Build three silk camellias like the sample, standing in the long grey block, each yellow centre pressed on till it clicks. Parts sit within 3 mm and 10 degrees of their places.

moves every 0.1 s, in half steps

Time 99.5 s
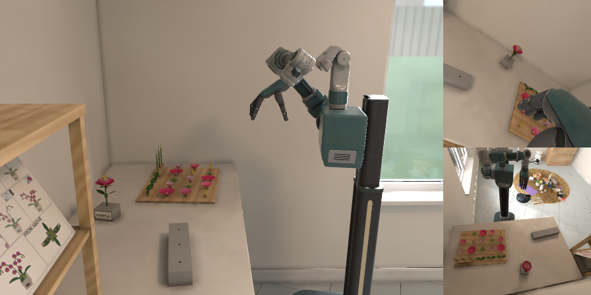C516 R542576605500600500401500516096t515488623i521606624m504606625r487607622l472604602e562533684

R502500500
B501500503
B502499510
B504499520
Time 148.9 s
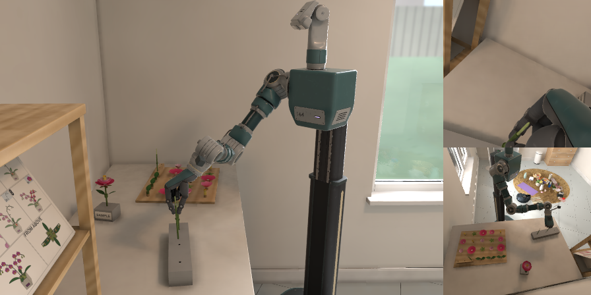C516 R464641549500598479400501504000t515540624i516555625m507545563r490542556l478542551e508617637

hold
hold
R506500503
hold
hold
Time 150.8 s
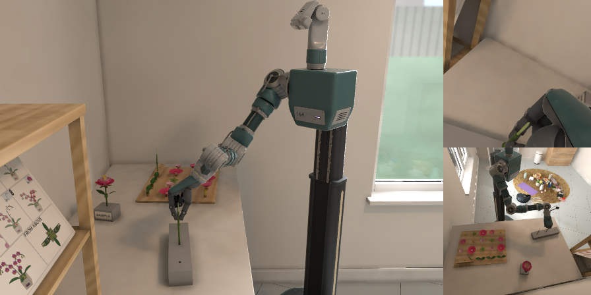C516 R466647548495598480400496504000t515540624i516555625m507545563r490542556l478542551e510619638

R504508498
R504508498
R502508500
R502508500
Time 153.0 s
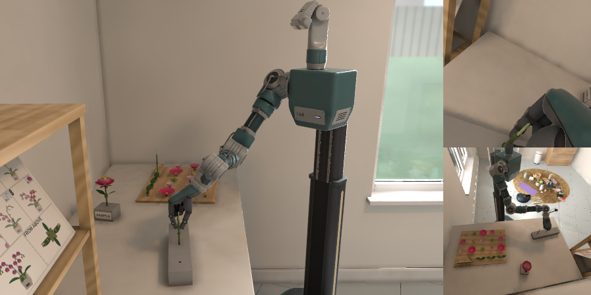C516 R466654548495598480400496504000t516537625i516558626m507545563r490542556l478542551e512620638

Rt500491500i499508500m500500502r500500503l501498502
Rt500490500i499508500m500499507r500499504l501497503
Rm499500505r500498508l500498505
Rm499500503l500499504
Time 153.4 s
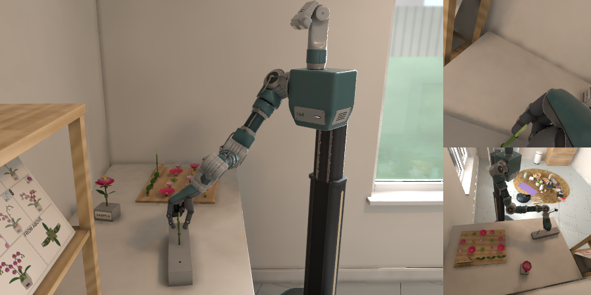C516 R466654548495598480400496504012t515528625i516566626m506544569r490540562l478539555e512620638

Rm500499504
Rr500500502l501500502
R504488500m500499504r500500502l501500502
R504468500
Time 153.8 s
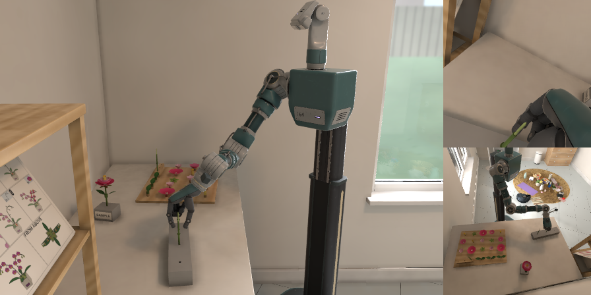C516 R466653548495598480400496504012t515527625i515566626m506543573r490540566l479539558e512620638

R502442502m500501502l500500502e482486496
R499418508e476480496
R495420530e475484514
R486444565
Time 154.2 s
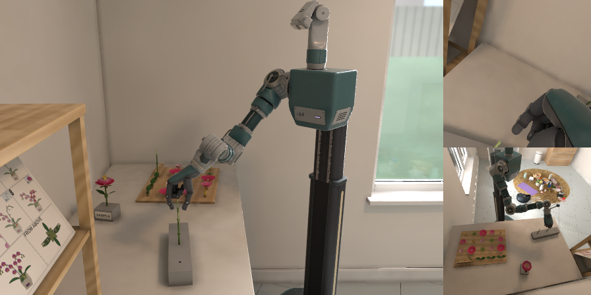C516 R465637553495598480400496504013t515527625i515566626m507544574r490540566l478539560e508617639

R479472595
R476488604
R477496604
R479498604
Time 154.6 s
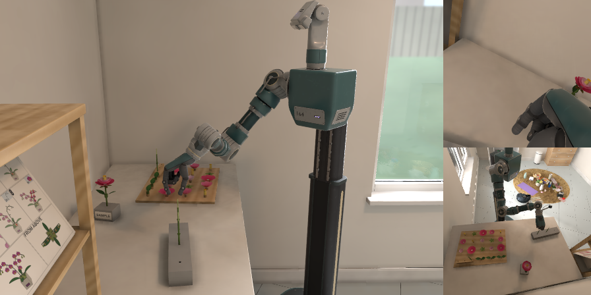C516 R459635576495598480400496505013t515527625i515566626m507544574r490540566l478539560e505619658

R479498604e491494600
R477498604e493488602
R477498604e499484600
R477496602e503480599
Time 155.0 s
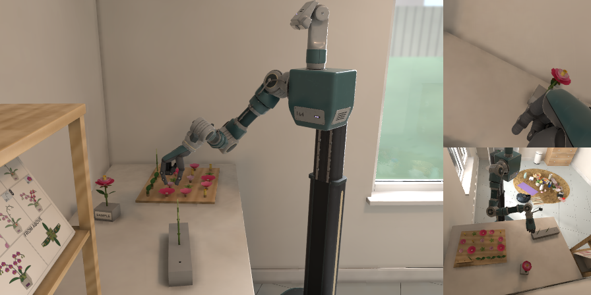C516 R453635599495598480400496505013t515527625i515566626m507544574r490540566l478539560e504618680

R477496602e507472599
R477496602500500498500
R477498604
R477498604
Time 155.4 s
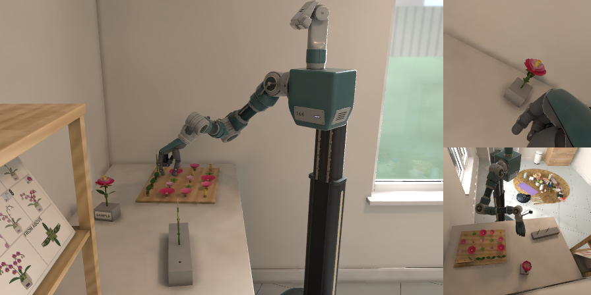C516 R447634622496598479400497505013t515527625i515566626m507544574r490540566l478539560e507611702

R477496602
R477496602
R475496602
R475496602502500498500
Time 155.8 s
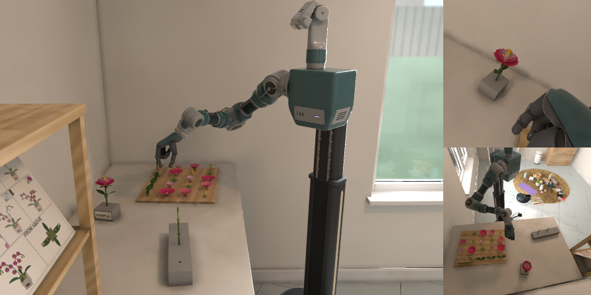C516 R441634645496598480400497505013t515527625i515566626m507544574r490540566l478539560e514602720

R475496602
R475498604500500500500
R477498604500500500500
R476496604
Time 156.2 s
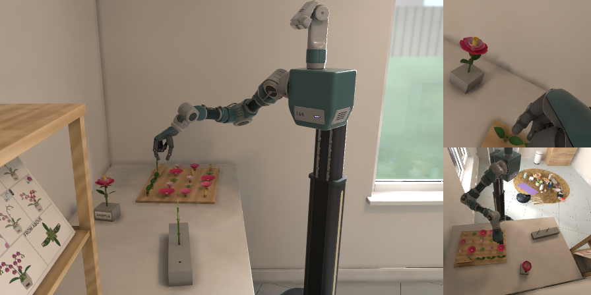C516 R435633668497598480400498505013t515527625i515566626m507544574r490540566l478539560e523599729

R475496602
R473498604e524486520
R473498604500500500500
R475496604
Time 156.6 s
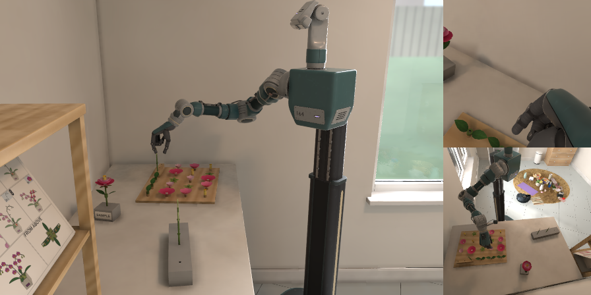C516 R429633691498598479400499504013t515527625i515566626m507544574r490540566l478539560e529596733

R475498602
R475498602
R473496604
R473496604502500500500
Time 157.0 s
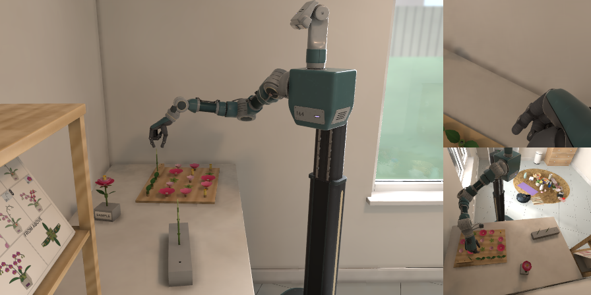C516 R423633714498598479400499504013t515527625i515566626m507544574r490540566l478539560e530594735

R475498600
R475500596e472478499
R481510575
R490524543
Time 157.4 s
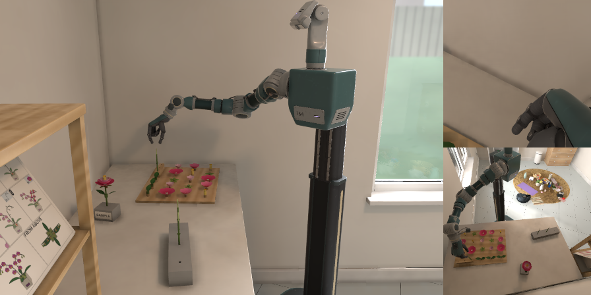C516 R418635733498598480400499504013t515527625i515566626m507544574r490540566l478539560e526591735

R498524518
R502512502
hold
hold
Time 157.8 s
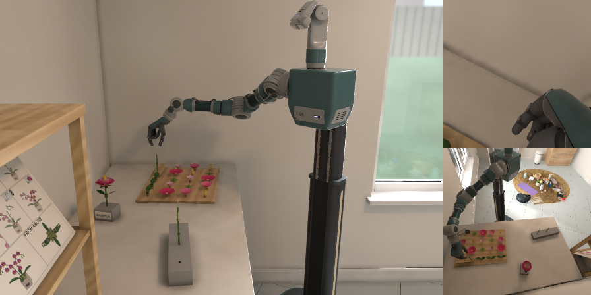C516 R418637734498598480400499504013t515527625i515566626m507544574r490540566l478539560e525591734

R502498498
hold
hold
R500498496
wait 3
R504512500500500498500t500503499i500497499
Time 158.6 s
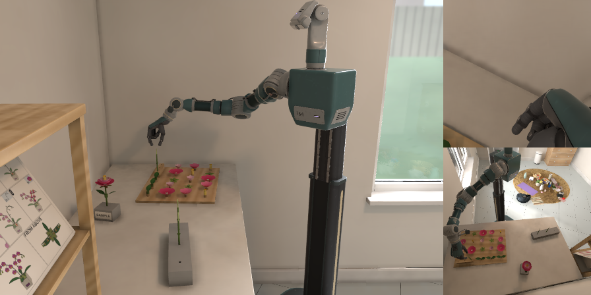C516 R418637734498598480400499504013t515527625i515566626m507544574r490540566l478539560e525591734

R504530502t500507498i500493498m500500498r500500498l501500499
R504550500500500498500t500502500i500498500m499500500r501500500l501500500
R504562500t500504499i500496499m500500499r500500499l501500499
R502556500t500507498i501494498m500500497r500500497l500500498
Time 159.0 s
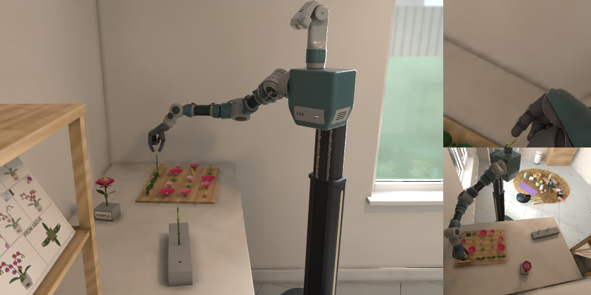C516 R418648735500598480400501504007t515531624i516562625m506544573r490540566l479539559e524594732

R502544498t500499501i500502501m500500501r500500501l500500501
R504530498t500499501i500501501m500500501r500500501l500500501
R504522498t499495502i499505502
Rm500500501
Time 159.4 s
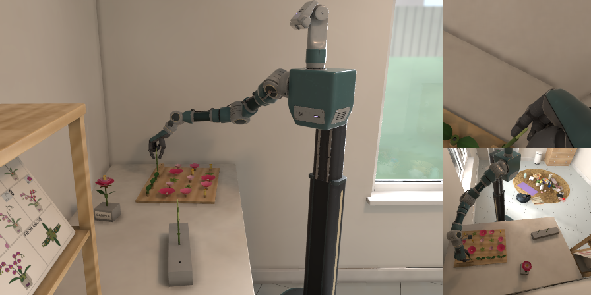C516 R418656735500598480400501504006t515532624i516562625m506544573r490540566l479539559e523597729

R502502498t500498500
hold
hold
Rt500503500i500496500
Rt500505500i501494500
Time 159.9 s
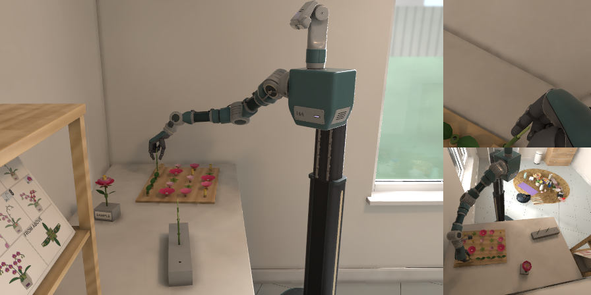C516 R418656735500598480400501504006t515531624i515562626m506544574r490540566l479539559e523597729

Ri501494500
Rt500504500i501494500
Rt500504500i501494500
Rt500504500i501494499
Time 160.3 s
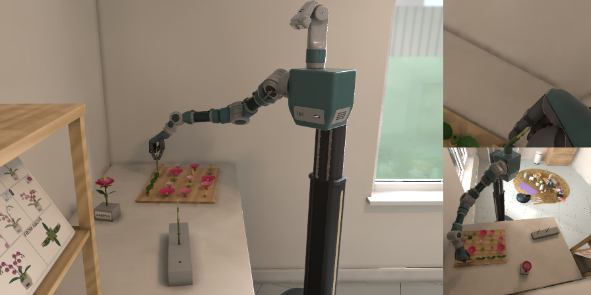C516 R418656735500598480400501504000t515536624i517555626m506544574r490540566l479539559e523597729

Rt500504500i500495499
Rt500503499i500495498
Rt501507497i501492497m500500498r500501498l500501499
Rt501511495i502488495m500500497r500500497l501500497
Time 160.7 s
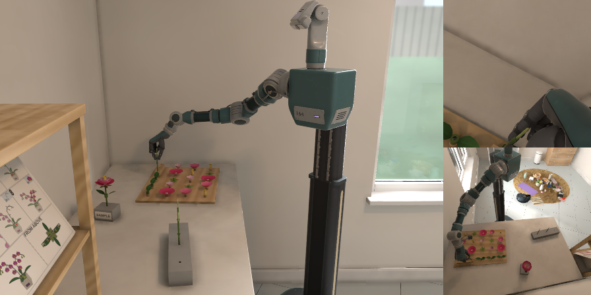C516 R418656735500598480400501504000t515537624i516553625m506544573r490540565l479539559e523597729

Rm500500497l501501497
Rm500500497r500500497
Rt501509497i501492497m500500497r500500497l501500498
Rt501506499i501495499m500500497l500500498
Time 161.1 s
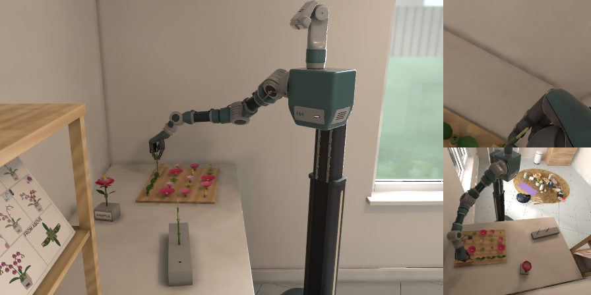C516 R418656735500598480400501504000t515537624i516553625m506544569r490540561l479540555e523597729

Rt501505499i501496499m500500497r500500497l500500498
R504496498t501504499m500500497r500501498
R504486496l500501499
R502472496t501505499r499501500
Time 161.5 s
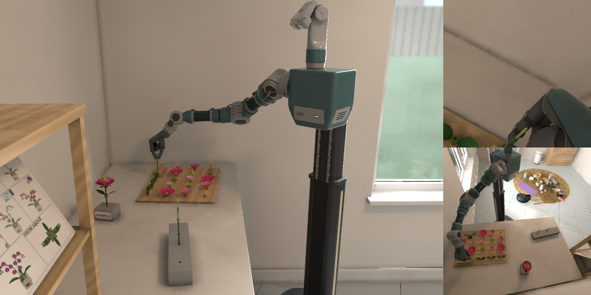C516 R418654735500598480400501504000t515536624i517553626m506544566r490541559l479540554e523597730

R502460496
R505454490
R511458465500500498500e509484515
R518468437500498498500
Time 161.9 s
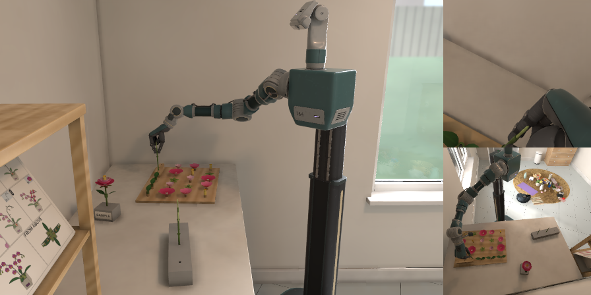C516 R419645730500598480400501504000t515537624i517553626m506544566r490541559l478541554e525594733

R522484412m500500501
R523494398500498500500t501507498i501493498
R524498392500496500500t501508497i501492497m500501499r500501499l500500499
R522498392498496500500t501509497i501491497m500501498r500501498l500501498
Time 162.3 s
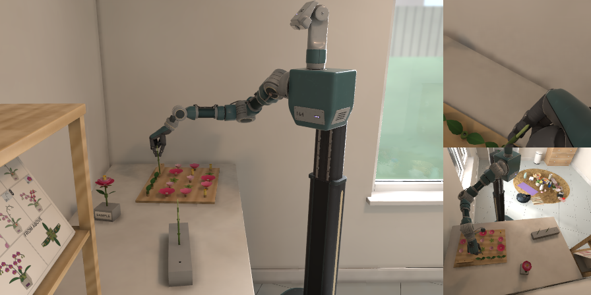C516 R424644708500598481400501502000t515537624i517553626m506544566r490541559l478541553e529596733

R522498392498496500500t501510497i501490496m500501497
R522498392498496498500t502511496i502489496r500501498
R524496394500496498500
R522496394500494500500m500500499l500500499e479504486
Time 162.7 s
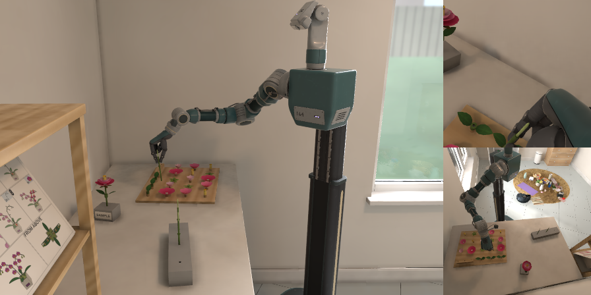C516 R428644685502598481400502499000t515538624i517553626m506545563r490543557l478542552e527599731

R522498394r500501499e473504484
R522498394498494500500
R524496394498494500500
R524496394500494500500
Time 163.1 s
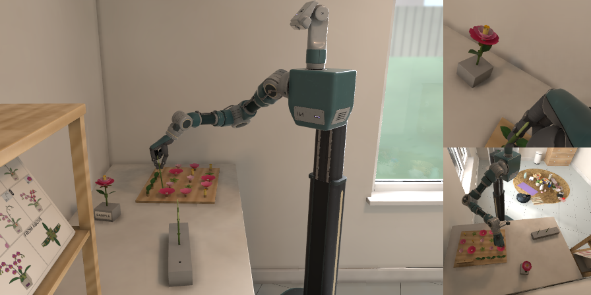C516 R432643661502598480400501495000t515538624i517553626m507545563r490543556l478542551e521600726

R521496396500494500500
R521496396
R521496396498496500500
R522496394498494500500
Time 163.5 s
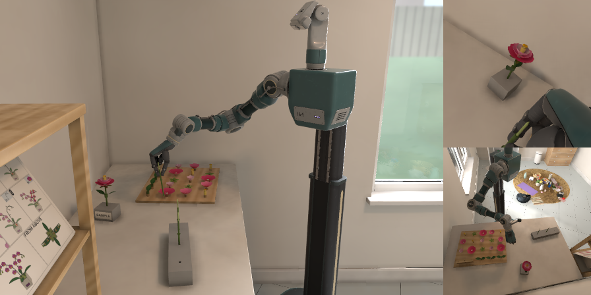C516 R436643638503598480400502491000t515538624i517553626m507545563r490543556l478542551e512604716

R523498396500494500500
R523498396500494500500
R521496396498494500500
R521496396498494500500t502508498i501491497
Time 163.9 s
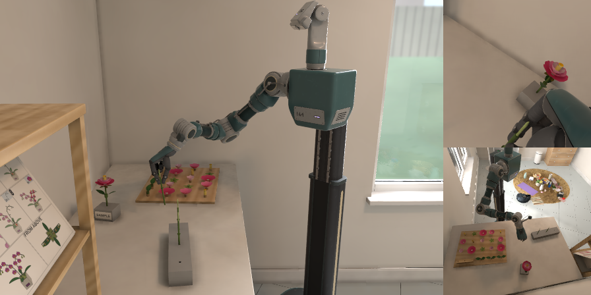C516 R440642614504598480401502487000t515538624i517553626m507545563r490543556l478542551e506611700

R521496396t501505499i500494498
R521496396500496502500t501503499i500495498m500500502r500499501l501500501
R522496394500494502500t501504499r500499502l501499502
R521498396498494500500m500499503r500499503
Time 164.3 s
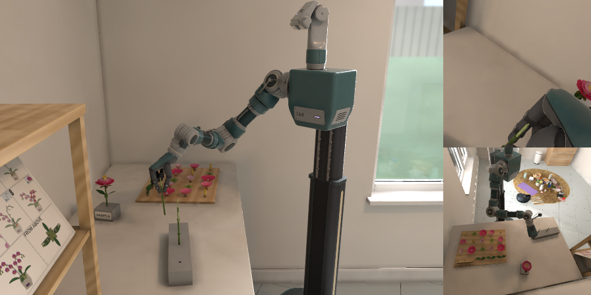C516 R445642591505598480401502483000t516537624i516553626m507545565r490542557l478541552e503616680

R521498396498494500500i501496499l501499502
R521496396
R522496394500496500500
R522496394500496500500
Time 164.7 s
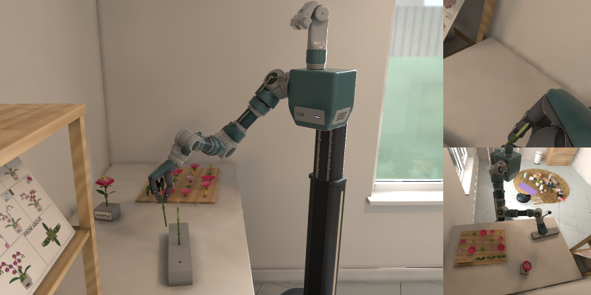C516 R449642568506598481402502479000t516537624i517553626m507544566r490542559l479540553e502617660

R521496396498496502500t501505498i501494498
R521496396498496502500t501506498i501493497e504478412
R525496396t501507498i501492497m500501499r500500499l500501499e506472412
R529494396500496502500t501509497i501492497m500501498r500501498
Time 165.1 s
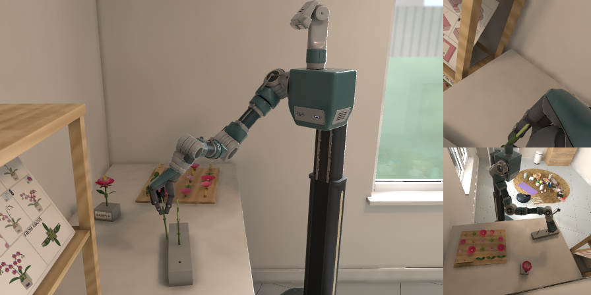C516 R454641544507598480403502477000t516537624i517553625m507544566r490542559l479541553e503613640

R537496403t501510497i501491497l500501498
R542496413498498500500t501511496i501489496m500500498r500501498
R545498430498498500500i502489496
R541496445t501509498i501491497
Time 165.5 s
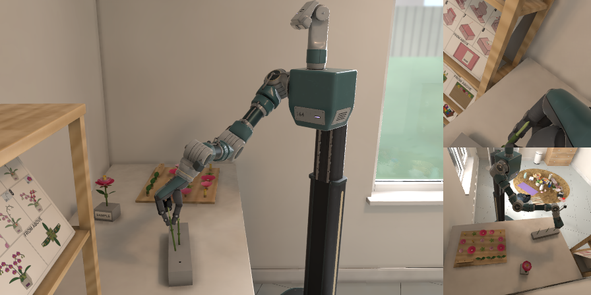C516 R462641527507598480403502475000t516538624i516553626m507545563r490543557l478541551e508608623

R533496463t501505499i501494498
R526498476t501504499i501495498m500500501r500499501l500500501
R517500489m500500502
Rm500499503r500499502l501499502
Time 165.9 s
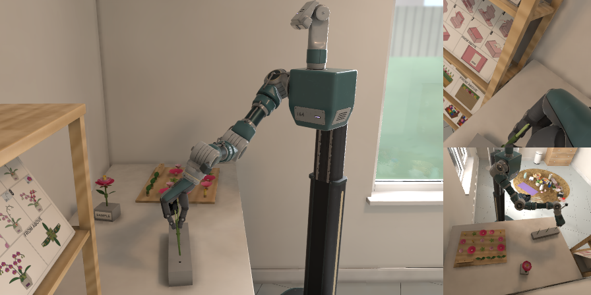C516 R467641522507598480403501475000t516537624i517553625m507545565r490542558l478541552e511607619

hold
hold
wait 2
R506498503
hold
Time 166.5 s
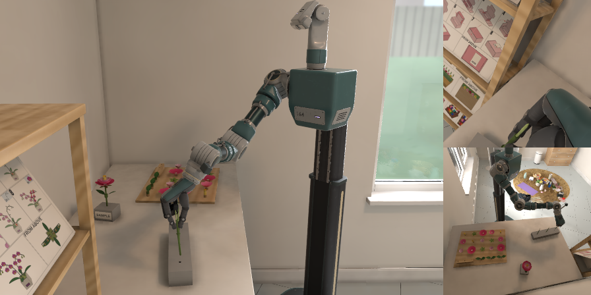C516 R467640523507598480403502475000t516537624i517553625m507544566r490542559l479540553e511607619

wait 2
R504500500
R504504500500500502500
R506508501500500504500
R506510501499500506500
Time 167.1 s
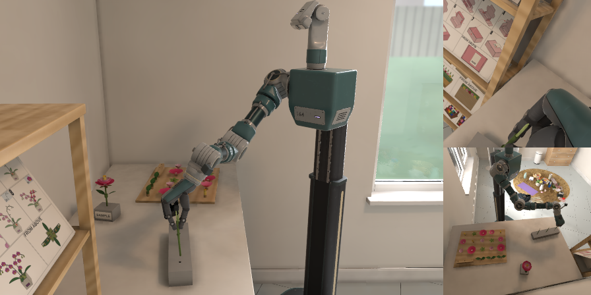C516 R467642523506598480403500475000t516537624i517553625m507544566r490542559l479540553e511608619

R506508501499500506500
R506508501498500504500
R506508499498500504500
R506510501499500506500
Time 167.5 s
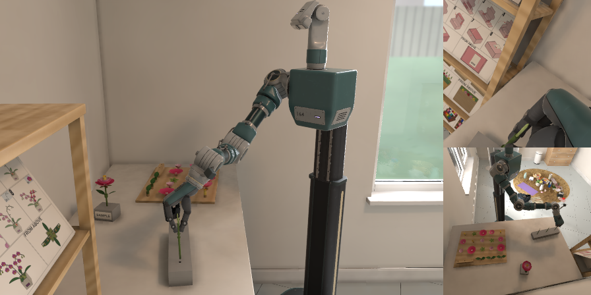C516 R468644522502598479403497475000t516537624i517553625m507544566r490542559l479540553e512609620

R506510501499500506500
R506508501
R504506500
R502506500
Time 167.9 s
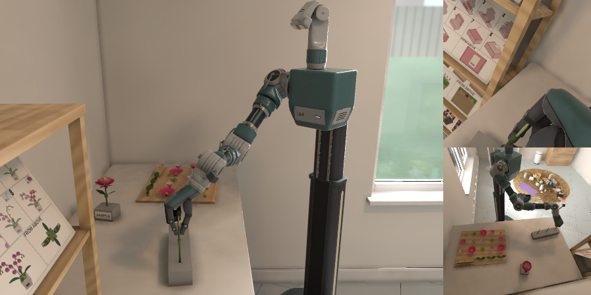C516 R468646523500598478403494475000t516537624i517553625m507544566r490542559l479540553e513610621

R502506500
R504506500
R504506500
R504508500
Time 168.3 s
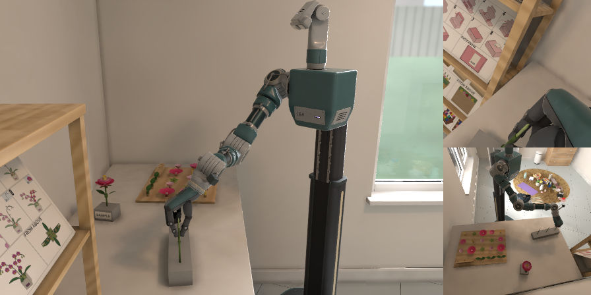C516 R468647522500598478403494475000t516537624i517553625m507544566r490542559l479540553e513611621

R504510500
R502510500
R502508500
R504508500
